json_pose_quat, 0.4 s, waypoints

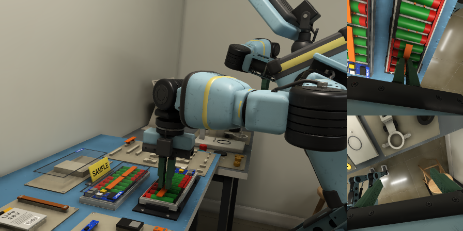R 305 -546 205, 0 0 -100, 0 -100 0, 110. L 361 493 48, 0 0 -100, -99 -14 0, 6. Base. Camera 80 1151 341, 38 -91 -18, -91 -40 9
{"right": {"position": [0.305, -0.546, 0.205], "rotation": [0.000, 1.000, 0.000, 0.000], "gripper": 0.110}, "left": {"position": [0.361, 0.493, 0.048], "rotation": [0.000, 0.756, -0.655, 0.001], "gripper": 0.006}, "base": [0.000, 0.000, 0.000]}

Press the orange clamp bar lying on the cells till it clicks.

{"left": {"position": [0.361, 0.493, 0.046], "rotation": [0.001, 0.757, -0.654, 0.001], "gripper": 0.000}}
